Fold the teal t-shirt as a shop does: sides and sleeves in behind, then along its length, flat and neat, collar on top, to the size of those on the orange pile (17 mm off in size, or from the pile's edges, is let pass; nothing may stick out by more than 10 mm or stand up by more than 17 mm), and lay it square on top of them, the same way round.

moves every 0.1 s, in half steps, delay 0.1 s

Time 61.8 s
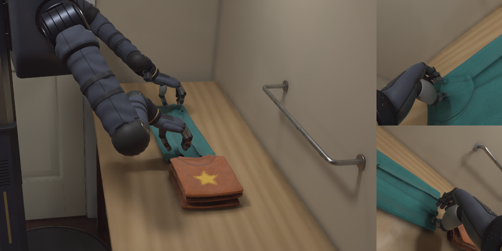C527 R509704606520598505595479522032t515523624i521570625m504570625r487571622l472573610e479649518 L504703685520598504405520478032t515477625i521430625m504429625r488429621l472427609e416636732

R499500496500502500500 L500500497 B500500501
L502500496 B500500504
R502500496 L503500495 B500500507
R500500494 L505500496500502500500 B500500509
R499500493500502500500 L505500493 B500500511
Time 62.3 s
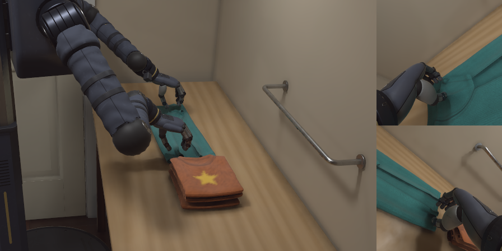C527 R509704607520598505595479523032t515523624i521570625m504570625r487571622l472573610e480649518 L504703685520598505405520477032t515477625i521430625m504429625r488429621l472427609e415636732

R498500489500504500500 L508500488500502500500 B500500514
R500498484499504498500 L511500485500504500500e516498494 B500500516
R502498480499506498500 L513498481500506500500e519498494 B500500517
R502500477500506500500 L516498479500506500500e519500492 B500500519
R499502474501506502500 L516500476500506500500e519504489 B500500521
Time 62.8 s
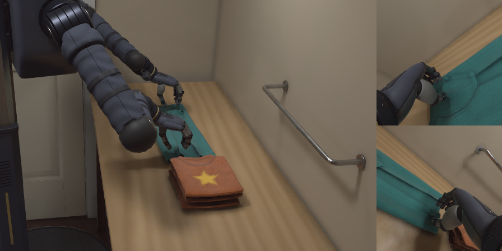C527 R509704609521598505595478524032t515523624i521570625m504570625r487571622l472573610e483648521 L502703687520598505405520475032t515477625i521430625m504429625r488429621l472427609e412636731

R499500472500506500500 L519500473499506498500e522504489 B500500522
R501500470500508500500 L521500472500508500500 B500500523
R500500469500508500500 L524500469500510500500 B500500523
R500500466500508500500 L524500469500508500500 B500500523
R501500465500510500500 L524500466500508500500 B500500524
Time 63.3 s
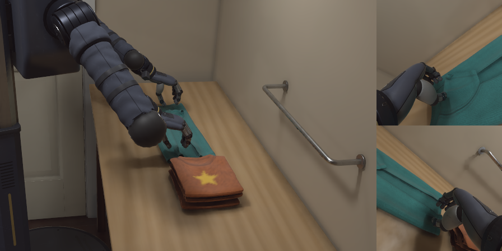C527 R508704611520598506594479526032t515523624i521570625m504570625r487571622l472573610e489645523 L501703689520598505406520474032t515477625i521430625m504429625r488429621l472427609e408637730

R501500465498510501500 L524498466500508500500 B500500524
R500500466498508501500e500480482 L524500466500510500500 B500500523
R501500465500508500500e500478482 L525500465499510498500 B500500522
R501500465500510500500 L525500468500508500500 B500500521
R500500466500510500500 L524498469500508500500 B500500520
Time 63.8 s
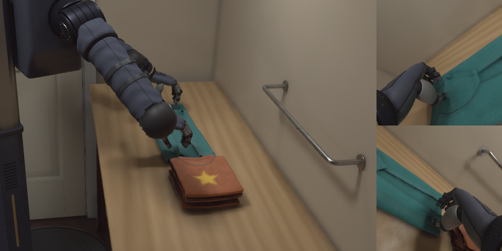C527 R508704611520598506594479526032t515523624i521570625m504570625r487571622l472573610e495641526 L501703689520598505406520473032t515477625i521430625m504429625r488429621l472427609e405638727

R500500469500508500500 L522498470502508499500e526498488 B500500518
R501500470499506498500 L521500472502508499500e525496489 B500500516
R501500473500506500500 L521500472500508500500 B500500514
R501500473500506500500 L518500474498506501500 B500500512
R502500477500506500500 L516498479500504500500 B500500510
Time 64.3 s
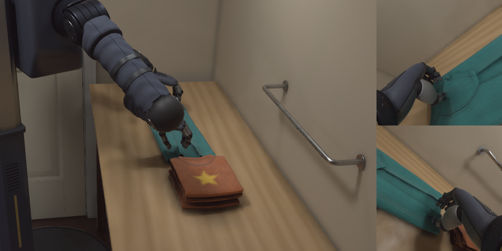C527 R508704610520598506594479525032t515523624i521570625m504570625r487571622l472573610e499637528 L501703688520598505405520475032t515477625i521430625m504429625r488429621l472427609e404638724

R500500482500506500500 L513500484500504500500 B500500507
R500500484500504500500 L510500487500504500500 B500500505
R500500487500502500500 L508500488500504500500
R499500490500502500500 L507500489
R499500493 L505500493499502498500
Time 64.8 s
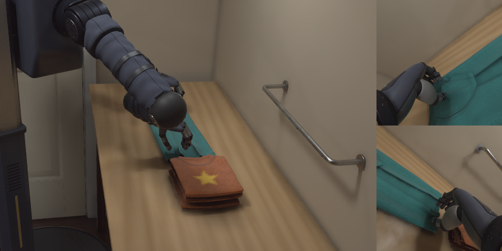C527 R509704608520598505595479524032t515523624i521570625m504570625r487571622l472573610e501634528 L503703686520598505405520476032t515477625i521430625m504429625r488429621l472427609e405639722

R500500494500502500500 L503500495
L502500499
hold
hold
R506496500500494500500t500503500i500498500m500497500r500497500l500497500 L496496493500506500500t500496500i500502500m500502500r500502500l500502500
R511490501498488501500t500505500m500498500r500496500l500496500 L494492484501512502500t500495499m500501500r500504500l500504500
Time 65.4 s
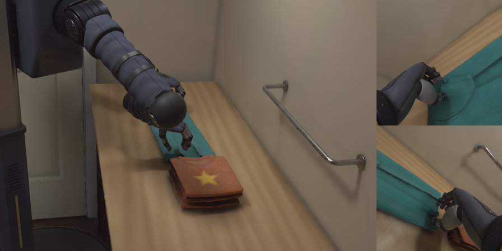C527 R509704607521598505595479523032t515523624i521570625m504570625r487571622l472573610e500634527 L504703685520598504405521477032t515477625i521430625m504429625r488429621l472427609e405639721

R517486501498486501500t501515497i500493499m500496499 L492490478501514502500t501485497i500507499m500504499
R518486500498484501500t500503500i500498500m500499500 L492488475501516502500t500497499i500501500m500501500
R520486502498482501500t501511497i500494499m500496499 L492488472503518503500t501489497i500506499m500503499
R520486502497480503500t500494501i500501500m500499500 L492488470501520504500t499506502i500499501m500501501
R523486502497478503500 L493488467500520503500t500498500i500502500m500501500
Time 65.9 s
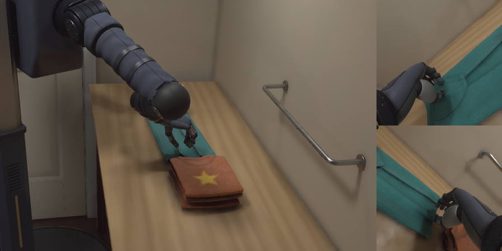C527 R513701607519598506591480536018t515533623i521565625m504567625r487567622l472569610e502626524 L502700680519598503402519490019t515467623i521434625m504432625r488433621l472431609e406636723

R523486502498476501500t499492502 L493488467501522502500t499508502i500498501
R523486502498476501500i500501501 L492490462503524503500
R523486502497476503500 L492490460501524504500t500505501e523472502
R523486502497474503500 L493490458501524504500
R524488503497472503500 L495490457501526504500
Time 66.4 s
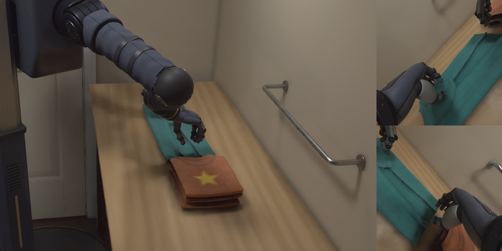C527 R519697608515599507582483555024t515527624i521566626m504566625r487567622l472569610e504615521 L499698670516599501402516511023t515472624i521434626m504433625r488433621l472431609e409631724

R524490503497472503500 L495492451501526504500
R522490505496472501500 L495492451503526503500
R522492505496472501500 L497492450503528503500
R521494503497472503500 L500494450501528504500
R521496506497472503500 L500496448501528504500
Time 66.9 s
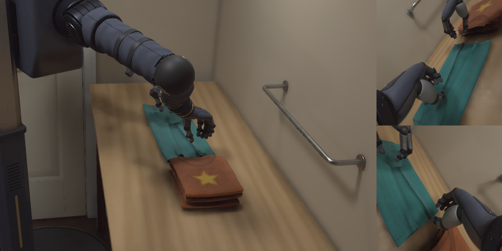C527 R525695609512599506565487575024t515527625i521566626m504566625r487567622l472569610e503607519 L498696657513599499407513535024t515473624i521434626m504433625r488433621l472431609e417624722

R521496506497470503500 L501498446501528504500
R518498506497470503500 L503498445503528503500e548460470
R518498506497472503500 L503498445503528503500e551456464
R516500507495472504500 L503500445501528504500e544472462
R516502507497472503500 L504502444501526504500e539488459
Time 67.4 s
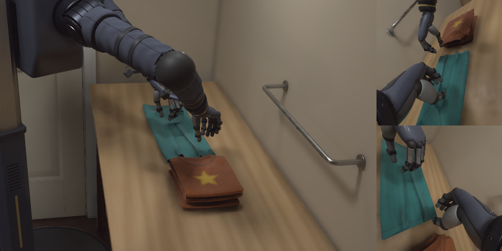C527 R530694610507600506543492590024t515527625i521566626m504566625r487567622l472569610e504605519 L498695642509600498419508558024t515473624i521434626m504433625r488433621l472431609e429615714

R514504507497472503500 L506502445501526504500e536496456
R512506508496472501500 L506504445503526503500e530500458
R512506508496472501500 L508506445503526503500e528512455
R511508507497474503500 L508506445503524503500e519522460
R509508508497474503500 L508506448500524503500e514532461
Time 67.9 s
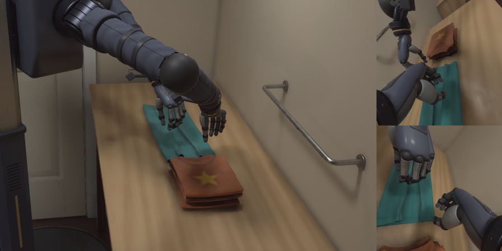C527 R534695612504600504519496598024t515527625i521566626m504566625r487567622l472569610e506608522 L500696628505600499435504576024t515473624i521434626m504433625r488433621l472431609e438614703

R508508509497476503500 L508506451500524503500e510542460
R505508509498478501500 L509506452501522502500e506548458
R507508508498478501500 L508508454503520503500e503548455
R505510506497480503500 L508508457501518502500e504544452
R505510506497482503500 L507506459501516502500e502538453
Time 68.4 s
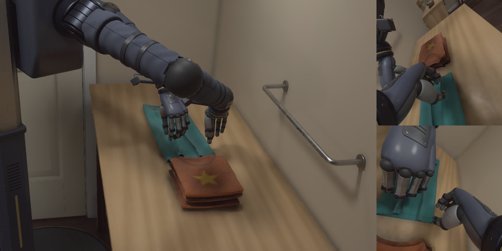C527 R536698614501600502497498600024t515527625i521566626m504566625r487567622l472569610e509612526 L502698614501600499452501588024t515473624i521434626m504433625r488433621l472431609e441625692

R505508506497484500500 L508508464501514502500e502534453
R504508505497486500500 L506508474501512502500e503522461
L504502486
R498500501500498500500
L498500501
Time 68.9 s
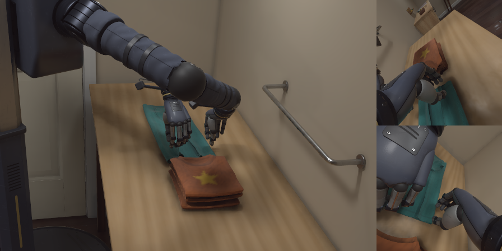C527 R537700615500600500484500599024t515527625i521566626m504566625r487567622l472569610e511615530 L504700606500600500463500593024t515473624i521434626m504433625r488433621l472431609e441632681

hold
R500500500
hold
R500504500
R500508500
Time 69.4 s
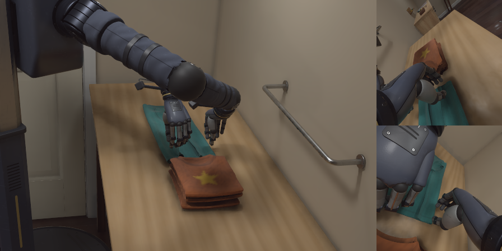C527 R537700615500600500484500599024t515527625i521566626m504566625r487567622l472569610e511615530 L504700606500600500463500593024t515473624i521434626m504433625r488433621l472431609e441632681

R500508500
hold
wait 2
L500502500
R498504501 L500506500
R498506501 L499508498
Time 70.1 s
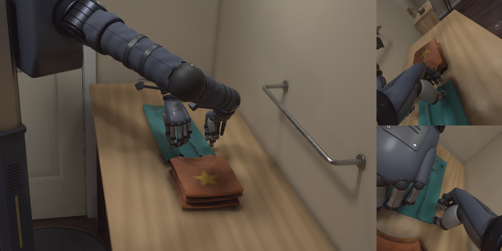C527 R537701615500600500484500599024t515527625i521566626m504566625r487567622l472569610e511616530 L504700606500600500463500593024t515473624i521434626m504433625r488433621l472431609e441632681

R500506500 L499508498
R500506500 L500506500
R499506498 L500506500
R499506498 L500506500
R500506500 L500506500
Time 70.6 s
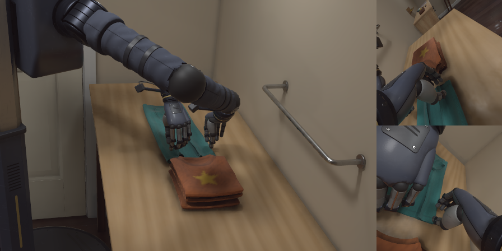C527 R537703615500600500484500599024t515527625i521566626m504566625r487567622l472569610e511617531 L504702606500600500463500593024t515473624i521434626m504433625r488433621l472431609e441633680

R498506501 L500506500
R500506500 L498506501
R500504500 L498506501
R500502500 L500502500
hold
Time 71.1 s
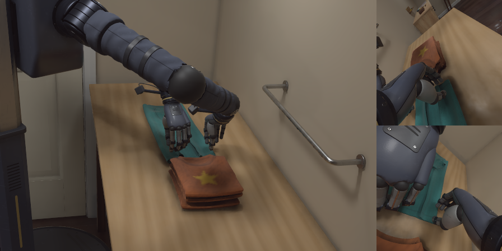C527 R537705615500600500484500599024t515527625i521566626m504566625r487567622l472569610e511618531 L504704606500600500463500593024t515473624i521434626m504433625r488433621l472431609e441634680

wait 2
R500500503t500506500i500494500m500496501r500495500l500494500 L498500501t500495500i500506500m500504501r500504500l500505500
R498500507 L497500505
R497498508t500506500i500493500m500495500r500494500l501494500 L497500508t500495500i500507499m500505500r500504500l500505500
R498498510t500505500i500493500m500494500r500494500l501494500 L497500508t500495500i500507500m500506500r500504500l500505500
R499500508t500505500i500493500m500494500r500494500l500494500 L498500507t500496500i500506500m500506500r500504500l500505500
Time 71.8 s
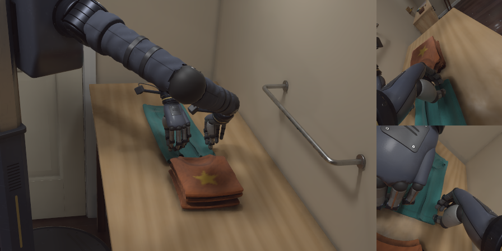C527 R537705616500600500484500599014t515532625i521561626m504562626r487562622l472563610e511618532 L504704607500600500463500593015t515468624i521440626m504437626r488437621l472436609e440634681

R499500508t500505500i500493500m500494500r500494500l500494500 L498500507t500496500i500505500m500505500r500504500l500505500
R498500507t500505499i500494499m500494499r500494500l500494500 L497500505t500495500i500506500m500506500r500504500l500506500
R497502508t500505500m500494500r500494500 L495500507t500495500m500506500r500504500l500506500
R498504507t500505500m500496500 L497502505t500495500m500506500r500504500l500505500
R500504503 L498506504t500495500r500504500
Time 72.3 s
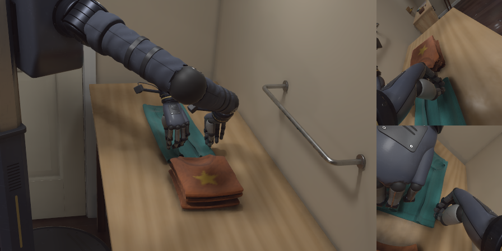C527 R536705618500600500484500599000t515539624i521551626m504553625r487553622l472554610e512619533 L503704608500600500463500593000t515462625i521448626m504446626r488443621l472444609e440634682

R500506500t501511496i500493498m500497498 L500508500t501489496i500507497m500504498r500505500
R498506501t502516494i499490497m500495498 L500506500t502480492i499511495m500505497
R498504501t501506497i499495498m500498499 Lt501488495i499507497m500503498
Rt501501499i499497498m501500500 Lt501494498i500502499m500501500
Rt501501500 Lt501498499i501499500m500499500
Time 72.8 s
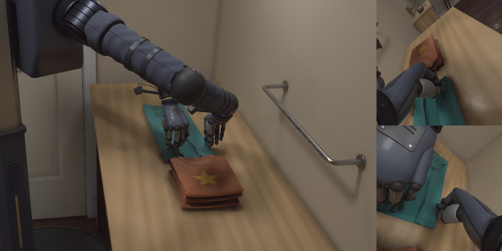C527 R536706619500600500484500599000t515544624i521552626m504549625r487551622l472553610e512620534 L503705609500600500463500593000t514458624i521451625m504451624r487448621l472447609e439635682

Rt501504499 L500500500
Ri501500500 Lt501498499
Rt501505498 Lt501497499
Rt501504498 Lt501496498m500501500
Ri500501500
hold
Rt501505499i500500499m499499500 Li500499500
hold
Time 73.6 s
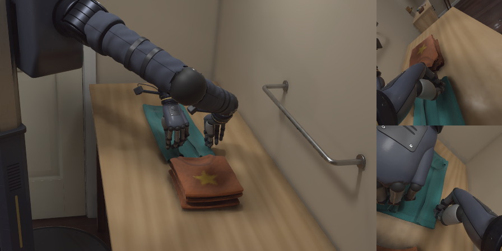C527 R536706619500600500484500599000t514540624i521549625m505550625r487551622l472553610e512620534 L503705609500600500463500593000t514460624i521451625m504451625r488449621l472447609e439635682

R500498500e500504497 Le501504504
Rt501504499i500501500e500508494 Le504506507
Rt501503499i500502500e499510493 L498498501e503510510
Re499512493 Le503512510
Re499516490 Le505514512
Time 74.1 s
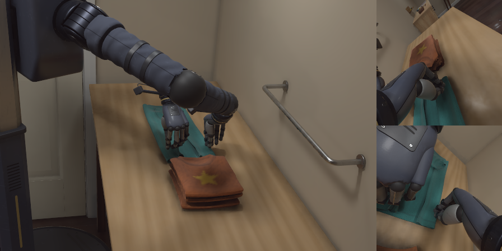C527 R536706619500600500484500599000t514539624i521549625m504549625r487551622l472553610e512622533 L503705609500600500463500593000t514460624i521451625m504451625r488449621l472447609e440636683

Re498520489 Le506516513
Re498522489 L500498500e506518513
Re498522489 Le506518510
Re497522490 Le506518510
Re497524490 Le506518510
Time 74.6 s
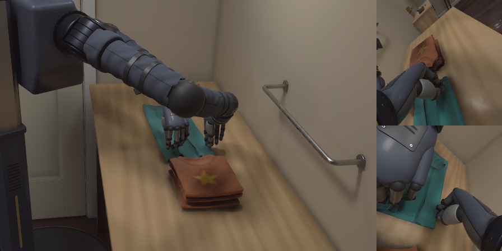C527 R536706619500600500484500599000t514539624i521549625m504549625r487551622l472553610e511627530 L503705609500600500463500593000t514460624i521451625m504451625r488449621l472447609e441641687

Rt500504498e498524491 Le505518509
Re498522491 L500500500e504516507
R500500500e498518494 Le502514506
Re499516496 Le502512506
Rt501504499 Lt500496499i501498500
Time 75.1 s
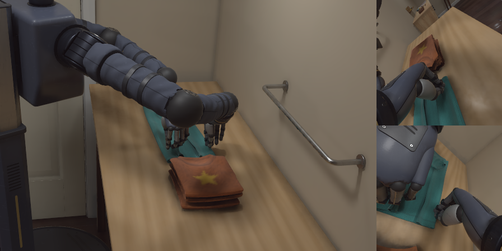C527 R536706619500600500484500599000t514539624i521549625m504549625r487551622l472553610e511633528 L503705609500600500463500593000t514460624i521452625m504451625r488449621l472447609e442645689

R498502501e499508498 L500502500e501506502
hold
Li500498500
hold
hold
R499500498i501503501m500501500r500501500 Lt501497499i501497501m500499500
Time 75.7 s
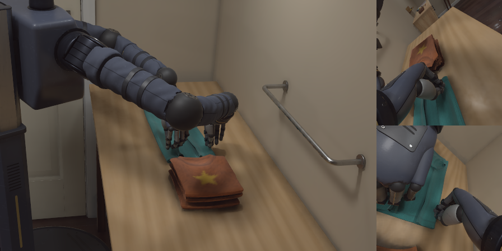C527 R536706619500600500484500599000t514539624i521549625m504549625r487551622l472553610e511634528 L503705609500600500463500593000t513460624i522452625m504451625r488449621l472447609e443647689

R500500497t501498499i501510502m500506500r500505500l499505500 L500500497500502500500t501502500i501490503m500495501r500495501l500495500e497508497
R500500494t500490500i501515501m500509500r500512500l499511500 L500500494t500510500i501488501m500490501r500488501l500490500e498514494
R499500493t500486500i501516501m500514500r500516500l500513500 L500500494t500514500i500484501m500486500r500490500l500488500e496516493
R499500493t500488501i500515500m500512501r500512500l501509500 L502502493i500485500m500488500r500491499l500491500e496516493
R500500494503500500500i499507499r500506500l501506499 L502502493499502498500i499491499m500492500r500494500l501493500
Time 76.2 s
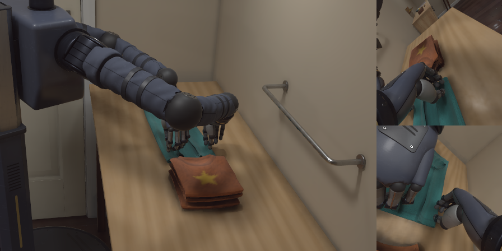C527 R536706618500600500484500599017t514530624i522563627m504560625r487564622l472565610e510634527 L503705608500600500463500593016t514470624i522438627m504439625r488439622l472436609e442649688

R500504494i499502499 L502504493t501502500i499497499r500495500
R502506493t501500500l500502500 L502506493i499501499
R499508493 L500508494500502500500t501500501l500499500
R499508496 L502510496
R499508496i500499500 L502510496500502500500t500499501i500501500
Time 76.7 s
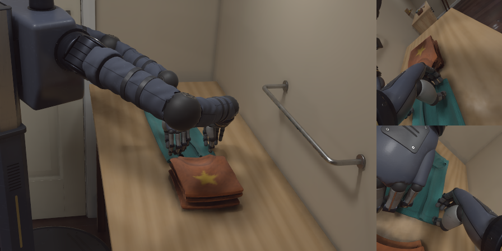C527 R536708616500600501484499599025t515526624i521567626m504566626r487567622l473569609e509634526 L504707606500600499465501594026t515474624i521433626m504434625r487433622l473431609e442651686

R500510497 L500512497499502498500
R500510497 L499512498t500499500
R499510498 L500512500e495516494
R499510498 L500512500500502500500e492522491
R500510500 L500512500e492522491
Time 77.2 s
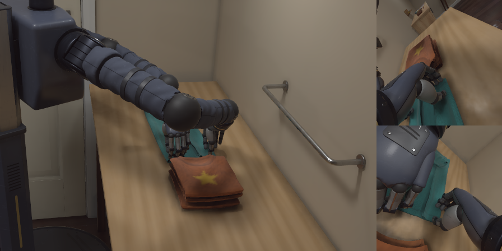C527 R536710615500600501484499599025t515526624i521566626m504566626r487567622l473569609e509634526 L504710605501600499466501594024t515473625i521433626m504434625r487433622l473431609e442654685

R500510500501500502500 L500510500
R500510500 L500510500
R500506500
Rt500501501
hold
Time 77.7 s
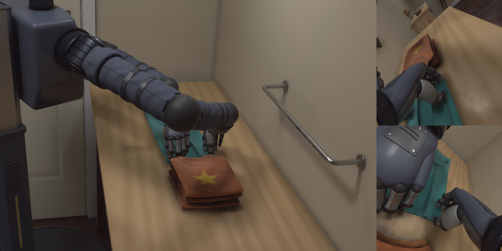C527 R536712615499600502484498599025t515526624i521566626m504566626r487567622l473569609e510635526 L504712605501600499467501594024t515473625i521433626m504434625r487433622l473431609e441657683

Rm501501499 L500502500
Rt500501500
R500504500 L500504500i500500499
hold
R500504500m499500501 L500504500t501500499
L500506500
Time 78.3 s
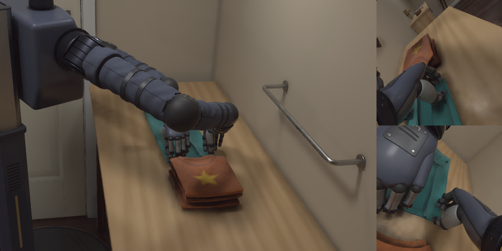C527 R536712615499600502484498599024t515527625i521566626m505566625r487567622l473569609e510635526 L504712605501600499467501594024t515473625i521434625m504434625r487433622l473431609e441657683

R500506500t500501499i499500499 Li499500500
Li500498500r500502500l500502500
Lt501494499i500501500m500501500r500505500l500505500
Lt501488497i500504499m500503499
Ri500502500r500497500l500498500 Lt502482495i500508498m500505498
Rt500505499i500499500m500498499r500495500l500495500 Lt501486496m500504499
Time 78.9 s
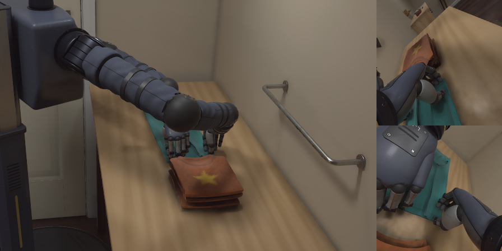C527 R536712615499600502484498599024t515527624i520566625m504566625r487567622l473569609e510635526 L504713605501600499467502594016t516466622i521436624m504436624r487437622l473436609e441657683

Rt501509498i500497499m500497499 Lt501494499i500503500r500501500l500501500
Rt501512497i500495499m500496499 Lt500502502i500499501m500500501r500502500l500502500
Rt501509498i500496499 Lt499506503
Ri500497500r500499500l500499500 Lt499504502m500501501r500502500l500502500
R500504503t502515494i500491497m501495498r500498500l500498500 L500504503t501490496i500506499m500504499r500502500l500502500
